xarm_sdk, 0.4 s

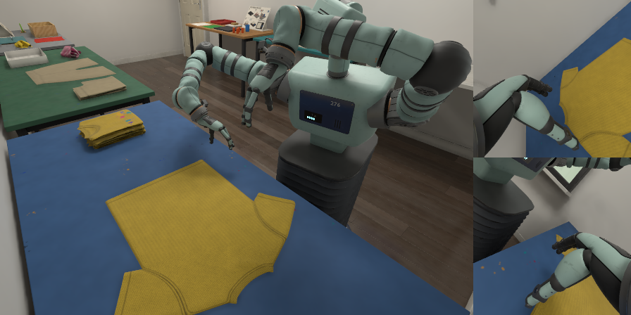R 374 -268 90, -10 20 -97, -2 98 20, 81, tips 13 -10 103, 18 89 104, 3 90 105. L 497 -32 323, 0 0 -100, -100 0 0, 81, tips 13 10 103, 18 -89 104, 3 -89 105. Base. Camera 959 270 582, -64 -51 -57, -62 78 0
right.set_servo_cartesian([374.0, -267.9, 90.4, 168.2, -5.7, -177.9])
right.set_gripper_position(850)
right.move_thumb(12.7, -10.5, 103.3)
right.move_index(17.8, 89.1, 104.3)
right.move_middle(3.4, 89.7, 105.3)
left.set_servo_cartesian([497.4, -32.4, 322.7, 180.0, 0.0, -90.0])
left.set_gripper_position(850)
left.move_thumb(12.7, 10.3, 103.3)
left.move_index(17.8, -89.0, 104.3)
left.move_middle(3.5, -89.5, 105.3)
base.move(0.0, 0.0, 0.0)

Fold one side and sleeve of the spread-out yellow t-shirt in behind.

right.set_servo_cartesian([410.8, -313.8, 89.0, 178.8, -1.5, -193.7])
right.move_thumb(12.6, -10.3, 103.3)
right.move_index(17.8, 89.0, 104.3)
right.move_middle(3.4, 89.6, 105.3)
left.set_servo_cartesian([498.6, -32.4, 322.4, 179.9, 0.0, -90.0])
base.move(0.0, 0.1, 0.0)
